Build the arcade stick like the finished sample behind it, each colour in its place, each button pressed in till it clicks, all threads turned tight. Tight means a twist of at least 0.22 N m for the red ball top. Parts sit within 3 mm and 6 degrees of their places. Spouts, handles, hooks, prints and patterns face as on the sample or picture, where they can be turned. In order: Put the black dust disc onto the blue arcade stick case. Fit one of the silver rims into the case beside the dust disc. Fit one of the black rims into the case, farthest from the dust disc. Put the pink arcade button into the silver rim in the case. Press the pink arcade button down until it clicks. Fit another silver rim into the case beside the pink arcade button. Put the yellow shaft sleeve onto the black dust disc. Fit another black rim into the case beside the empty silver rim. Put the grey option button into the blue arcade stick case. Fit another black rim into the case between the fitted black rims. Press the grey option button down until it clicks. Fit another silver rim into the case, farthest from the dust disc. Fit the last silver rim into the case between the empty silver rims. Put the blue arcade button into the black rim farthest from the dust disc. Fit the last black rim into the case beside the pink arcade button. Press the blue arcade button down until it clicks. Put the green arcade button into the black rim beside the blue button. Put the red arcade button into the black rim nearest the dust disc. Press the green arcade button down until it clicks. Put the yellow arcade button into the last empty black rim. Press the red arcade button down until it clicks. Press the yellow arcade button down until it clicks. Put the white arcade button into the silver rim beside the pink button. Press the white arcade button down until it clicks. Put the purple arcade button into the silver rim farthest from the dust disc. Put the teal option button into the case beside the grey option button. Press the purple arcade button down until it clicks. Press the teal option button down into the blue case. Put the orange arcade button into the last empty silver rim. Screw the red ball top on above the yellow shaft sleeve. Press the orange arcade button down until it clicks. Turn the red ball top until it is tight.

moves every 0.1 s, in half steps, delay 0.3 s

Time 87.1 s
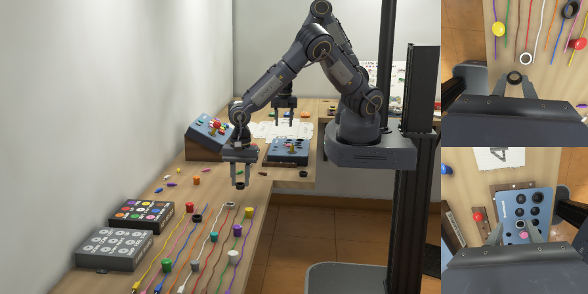C517 R566637780500600500598500480050e608518806 L513650632499600500402500520032e568535626

R491512592 L551486599
R493510572 L554488600
R497506547 L552486601
R500504523 L551486599
R501502510500502500500 L551488599
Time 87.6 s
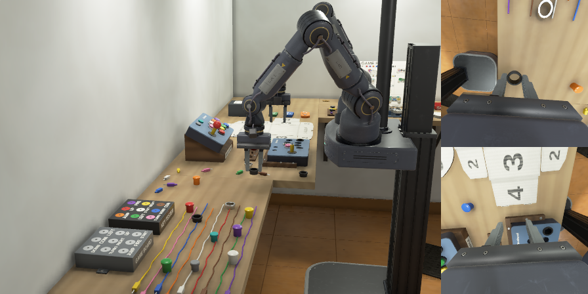C517 R563640808500600500598500480050e613522815 L526646658500600499402500520032e570526637

L554488600
L554488600
L552486601
L552486601
L551488599
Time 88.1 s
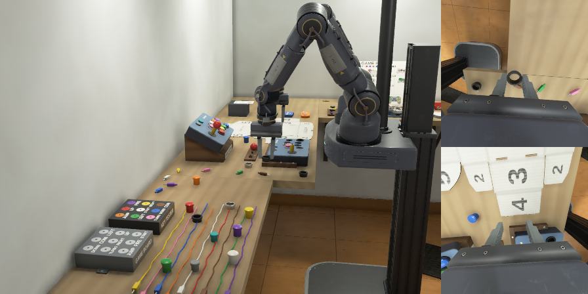C517 R562641815500600500598500479050e614523817 L539643684499600499402500521032e570521650

L554488600
L550488597
L553486598
L553486598
L551488599
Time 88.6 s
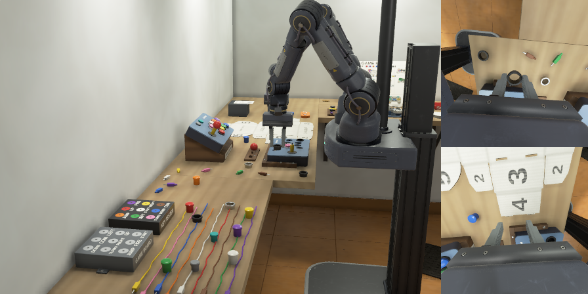C517 R562641815500600500598500479050e614523817 L552640710500600499402500520032e569519666

R501498497 L552492601
L551502599
L553512598
L550522595
L545532586
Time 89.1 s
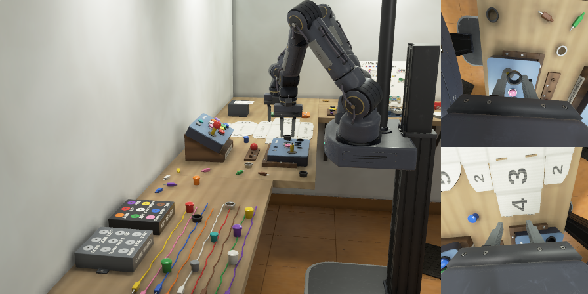C517 R562641815500600500598500479050e614523817 L565637736500600499402500520032e570520685

L537534570
L529528553
L521518535
L510508518
L504502505
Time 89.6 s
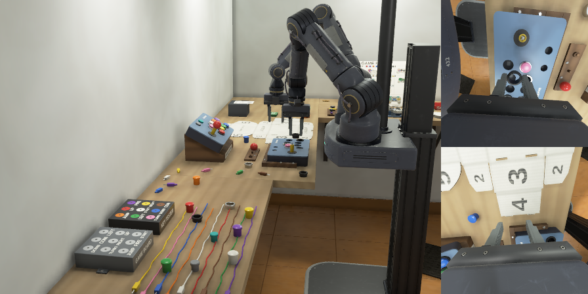C517 R562641815500600500598500479050e614523817 L577644760500600499402500521032e573527707

hold
hold
hold
hold
R501498496 L501500496
L500500494
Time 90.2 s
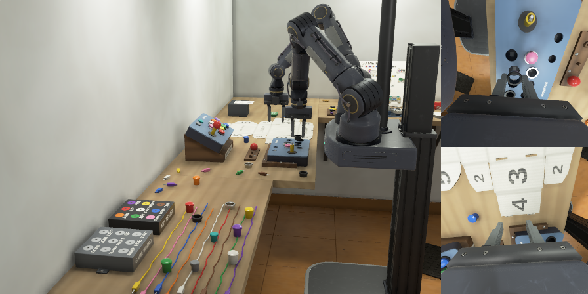C517 R562641815500600500598500479050e614523817 L580646765500600500402500521032e574530712

hold
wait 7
L504506499
L504512499
L504518499
L501522497e491516510
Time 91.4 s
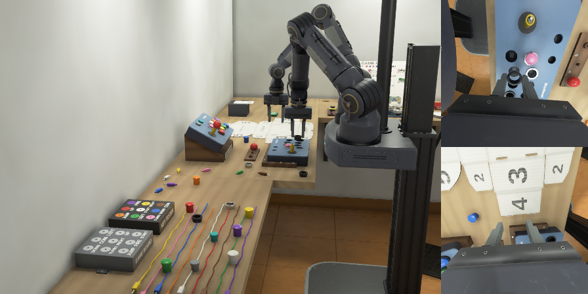C517 R562641815500600500598500479050e613523817 L580647764500600500402500521032e574530712

L501520497
L501516497
L502512499
L501510497
L501510497
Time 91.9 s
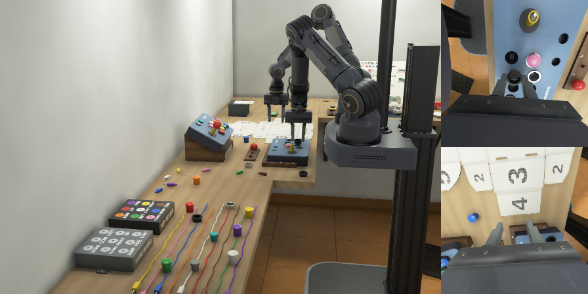C517 R562641815500600500598500479050e614523817 L580651764500600500402500520032e572533715

L501512497
L501516497
R501498497 L501520497
hold
hold
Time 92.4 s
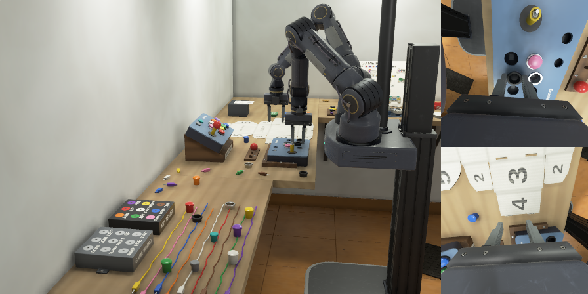C517 R562641814500600500598500479050e614523817 L580654765500600500402500521032e572534716

hold
L501508497500500500510
L501508497500500500506
hold
hold
L503504497
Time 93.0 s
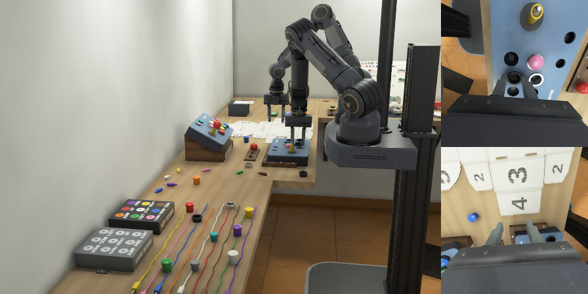C517 R562641814500600500598500479050e614523817 L580655765500600500402500521032e572535717

L503496497
L501488497
L501482497
L501484497
hold
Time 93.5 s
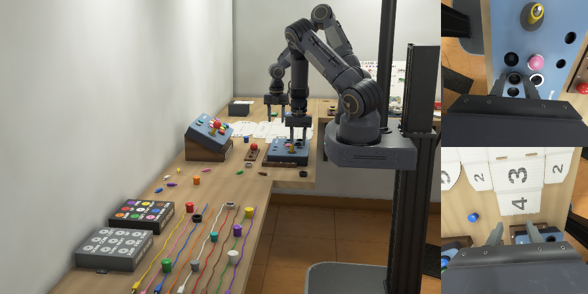C517 R562641814500600500598500479050e614523817 L580655765500600500402500521038e572535717

hold
L501498497500500500478
hold
hold
hold
hold
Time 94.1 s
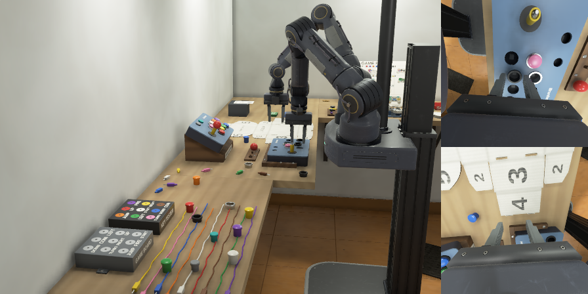C517 R562641814500600500598500479050e614523817 L580653765500600500402500521038e572534716

hold
L502500499
L502510499
L501520497
L501526497
L501530497
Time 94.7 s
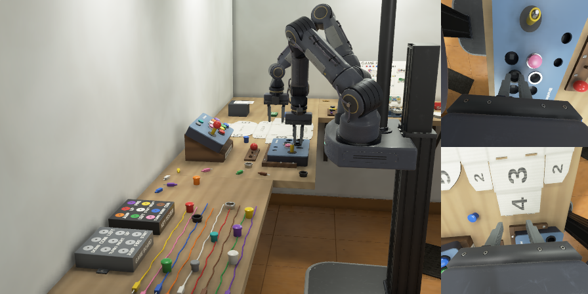C517 R562641814500600500598500479050e614523817 L580653765500600500402500521016e572534716

L501530497
hold
hold
hold
L501516497
R499498498 L501500496
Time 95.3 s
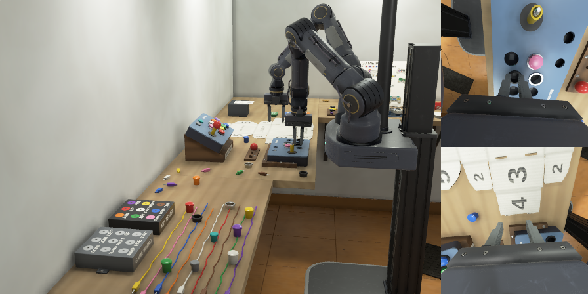C517 R562641814500600500598500479050e613523817 L580655765500600500402500521017e572535717

R497496486 L498476488
R491494467 L494450477500500500526
R484494440 L484442453
R473496416 L473452429
R467498399 L464462409
R465498392 L464466400
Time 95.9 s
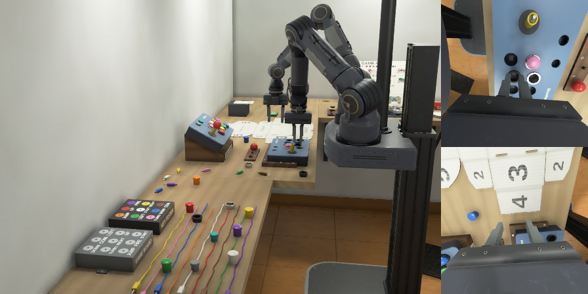C517 R561641812500600500598500479050e613523816 L579650763500600499402500521016e572532713

R464500390 L462478397
R464502390 L460490395
R463504388e440516460 L459502394
R463504388e438520456 L459508394
R464504390 L460510395
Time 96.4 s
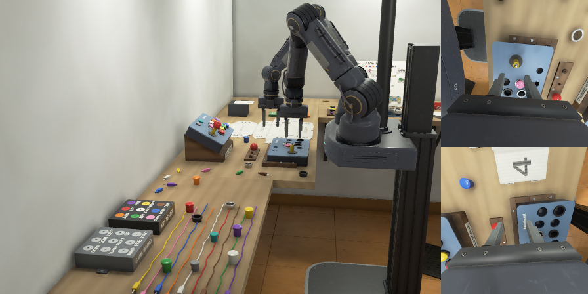C517 R552640787500600500598500479050e601524808 L571640741500600500402500521042e570521691

R462506390 L460510395
R462508390 L459510394
R465510392 L462510397
R465512392 L462510397
R465512393 L460510397
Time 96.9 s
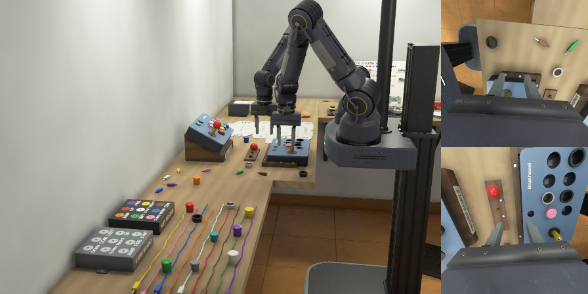C517 R542642759500600500598500479050e585529795 L560642714500600500402500521042e569519671

R464514396 L461510399
R464514396 L461510399
R465516393 L460510397
R465518393 L458510398
R464520396 L461510399
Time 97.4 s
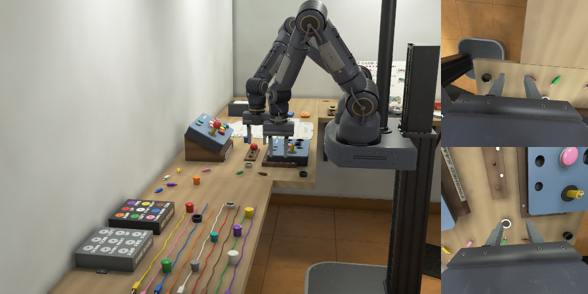C517 R533645731501600500598499479050e572537776 L549645687500600500402500521042e571520653

R465520398 L461510399
R467520399 L460510397
R470520407 L461510399
R474518424 L461510399
R481512445499500503500 L461510399
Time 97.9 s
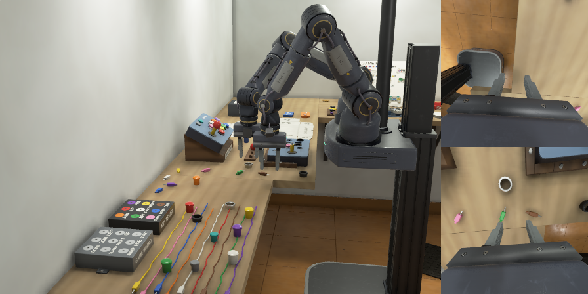C517 R523650703501600500598499479050e565551755 L538648660500600500402500521042e574523638

R490506470 L462510401
R495502487 L461512399
R501500496 L463512405
L465512411
R503498501 L472508431
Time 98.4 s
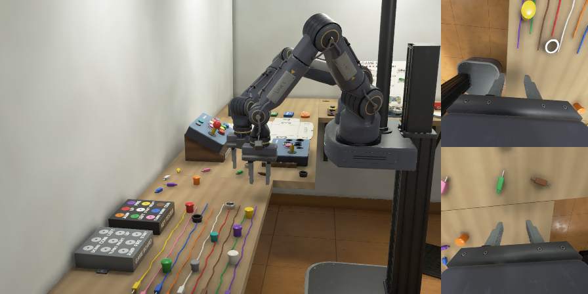C517 R517654685500600500598500479050e564564739 L527651633500600500402500521042e574530626

L481506450
L490504470
L497502484
hold
hold
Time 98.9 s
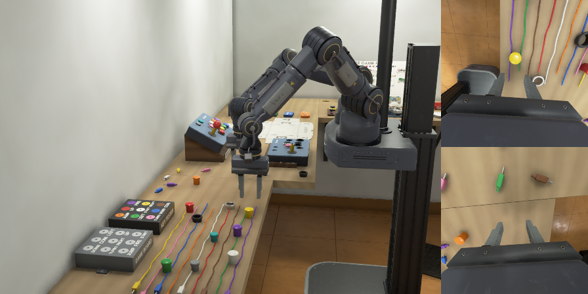C517 R516655684500600500598500479050e564564739 L519654612500600500402500521042e573539618

L501496502
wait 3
R503498503 L503498503
L504498505
R501498504
L501498504
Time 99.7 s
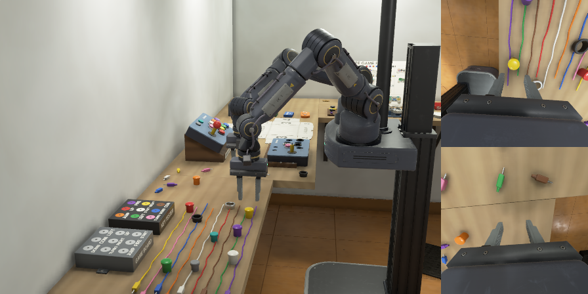C517 R516655684500600500598500479050e564564739 L518655610500600500402500521042e572540618

hold
hold
B500502500
B501510500
B502522500
